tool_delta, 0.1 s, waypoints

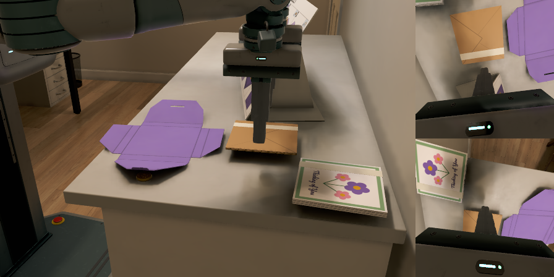R 91 330 692, 0 100 0, -98 0 21, 0. L 129 331 875, 0 100 0, -98 0 21, 0. Base. Camera 1224, -1 44 90, 100 2 0

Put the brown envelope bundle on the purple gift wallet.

R496501520500500500501 L505499520500500501501 B500499500
